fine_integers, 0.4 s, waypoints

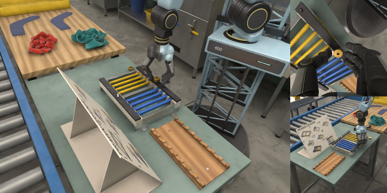R 408 -233 858, 0 0 -100, -49 87 0, 39, tips 0 -32 176, 30 29 178, 0 30 178, -30 29 177. Base. Camera 1130 180 1415, -65 -42 -63, -58 81 5
40756,-23260,85831,7894,-30388,49,3864,0,-3225,17551,3034,2921,17799,0,2969,17775,-3034,2908,17748,0,0,0

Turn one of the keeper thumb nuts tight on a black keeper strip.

40694,-23330,85657,11151,-29348,48,3904,0,-3202,17552,3034,2930,17785,0,3001,17782,-3034,2931,17752,86,-1,0
